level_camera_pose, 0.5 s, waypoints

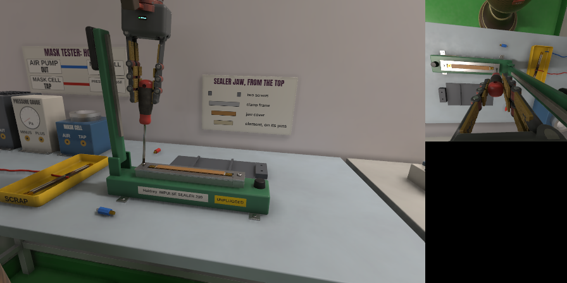R -150 48 531, -8 100 1, -99 -8 7, 31. Base. Camera 296, 1 29 96, 100 -3 0
R462512383492600501401492507031 B500500500

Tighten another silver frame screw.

R462513382493600502473496596000
